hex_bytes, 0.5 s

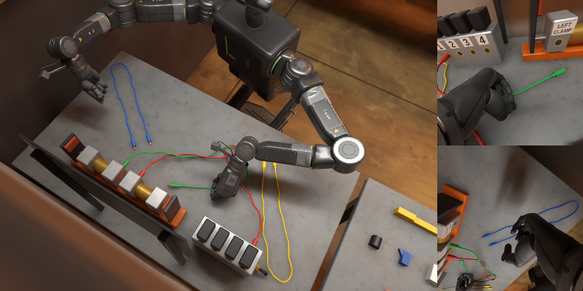R -389 960 638, 68 47 -56, -31 88 36, 15, tips 18 26 106, 17 68 108, 6 43 74, -10 40 66, -21 39 60. L 2 1096 353, -42 90 6, 15 1 99, 0, tips 18 -37 107, 19 -51 109, 7 -44 70, -10 -40 62, -21 -39 57. Base. Camera 1943, 2 90 44, 100 -2 0

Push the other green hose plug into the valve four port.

7FE7FC804800800800D8A80080080080080080080080080080080080080080080062660E6D680E7FA7CFFFF7E288C87A7DE7918858027FE7C88027F67CE7F27F27DA800800800
